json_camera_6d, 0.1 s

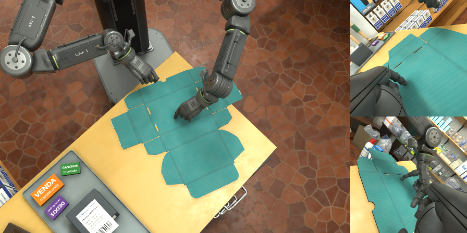R -99 -139 1235, 12 42 90, 82 47 -33, 25, tips 13 13 91, 13 65 91, 5 37 62, -8 34 55, -18 33 50. L 43 -17 1259, -5 30 95, 88 -44 18, 60, tips 13 11 102, 13 -87 104, 5 -37 63, -8 -34 56, -18 -33 50. Base. Camera 1184, 1 -35 -94
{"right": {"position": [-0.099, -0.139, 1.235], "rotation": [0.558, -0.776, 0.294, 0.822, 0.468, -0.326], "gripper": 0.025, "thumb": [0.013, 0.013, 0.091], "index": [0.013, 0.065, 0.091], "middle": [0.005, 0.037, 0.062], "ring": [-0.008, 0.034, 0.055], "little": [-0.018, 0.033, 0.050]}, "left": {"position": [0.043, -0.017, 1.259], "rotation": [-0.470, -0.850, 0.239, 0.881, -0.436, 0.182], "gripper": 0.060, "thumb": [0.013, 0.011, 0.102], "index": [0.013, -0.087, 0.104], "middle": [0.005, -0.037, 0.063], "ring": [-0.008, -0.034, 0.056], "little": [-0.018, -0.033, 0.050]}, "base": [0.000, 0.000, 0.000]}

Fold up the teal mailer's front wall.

{"right": {"position": [-0.081, -0.135, 1.268], "rotation": [0.584, -0.759, 0.290, 0.806, 0.497, -0.323], "gripper": 0.025, "thumb": [0.013, 0.013, 0.090], "index": [0.013, 0.065, 0.091], "middle": [0.005, 0.036, 0.063], "ring": [-0.008, 0.034, 0.056], "little": [-0.018, 0.033, 0.050]}, "left": {"position": [0.043, -0.014, 1.269], "rotation": [-0.472, -0.850, 0.234, 0.881, -0.441, 0.172], "gripper": 0.046, "thumb": [0.014, 0.006, 0.103], "index": [0.014, -0.076, 0.107], "middle": [0.005, -0.036, 0.063], "ring": [-0.009, -0.034, 0.056], "little": [-0.018, -0.033, 0.050]}, "base": [0.000, 0.000, 0.000]}
